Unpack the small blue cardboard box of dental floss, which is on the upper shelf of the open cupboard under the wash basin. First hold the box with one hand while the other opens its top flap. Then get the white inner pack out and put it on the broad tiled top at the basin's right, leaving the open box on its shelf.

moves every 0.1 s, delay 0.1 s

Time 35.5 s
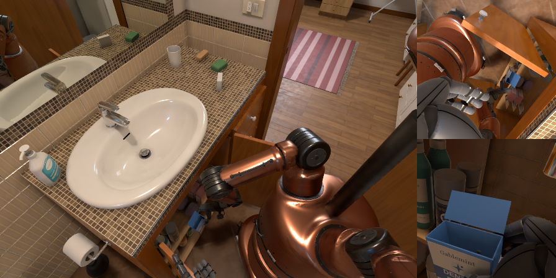C552 R487789349467577445415501552026t512519604i518558605m504558604r490558602e508686346 L486652277451537579451413511076t512505604i518417606m503416605r490416602e572595239

R474524508492500508500
R470516513495500504500
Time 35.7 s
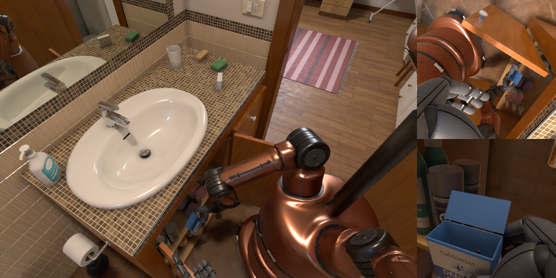C552 R481795351462571440415498552026t512519604i518558605m504558604r490558602e510694351 L486652277451537579451413511076t512505604i518417606m503416605r490416602e572595239

R470509516t502520494
R473505516
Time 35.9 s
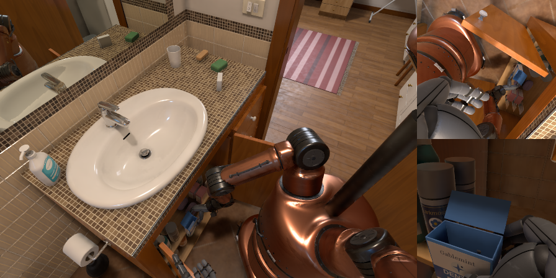C552 R475797355462569439415499552026t513519604i518558605m504558604r490558602e510695354 L486652277451537579451413511076t512505604i518417606m503416605r490416602e572595239

R478505514
R485506509
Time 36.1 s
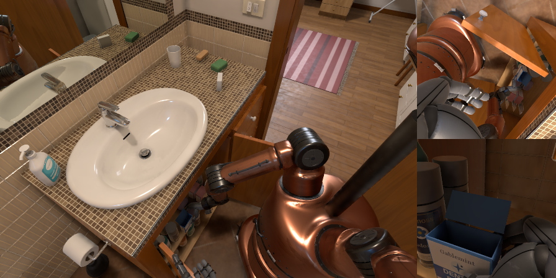C552 R470798358462569439415499552026t513519604i518558605m504558604r490558602e510696357 L486652277451537579451413511076t512505604i518417606m503416605r490416602e572595239

R492507504
hold
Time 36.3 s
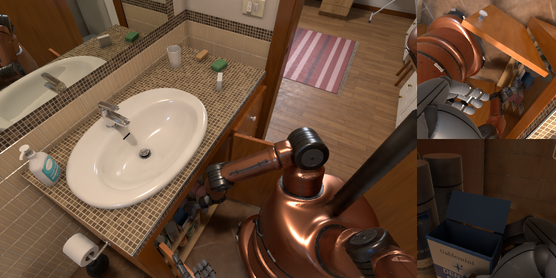C552 R468800359462569439415499552026t513519604i518558605m504558604r490558602e511698358 L486652277451537579451413511076t512505604i518417606m503416605r490416602e572595239

hold
hold
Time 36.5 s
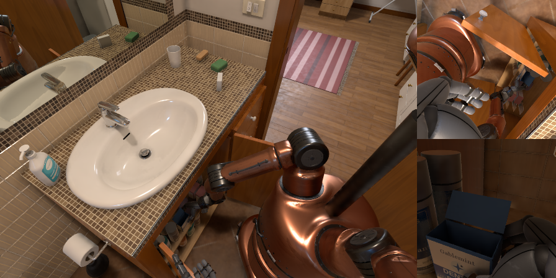C552 R468800359462570439415499552026t513519604i518558605m504558604r490558602e511698358 L486652277451537579451413511076t512505604i518417606m503416605r490416602e572595239

hold
Rt500510498i500494499m500498499r500499500
Rt499500500i500499500m500499500r500499500
R500500501t500498500i500502500m500502500r500502500
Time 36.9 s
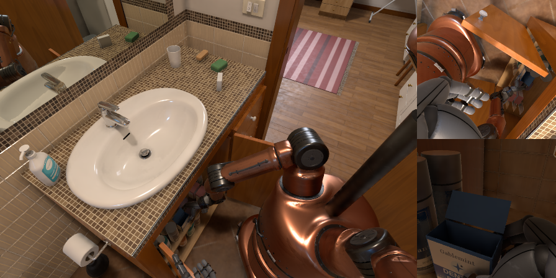C552 R468800359462570439415499552027t513519604i518558605m504559604r490558602e511698358 L486652277451537579451413511076t512505604i518417606m503416605r490416602e572595239

Rt500497500i500504500m500504500r500504500
Rt500491500i500511500m500511500r500510500
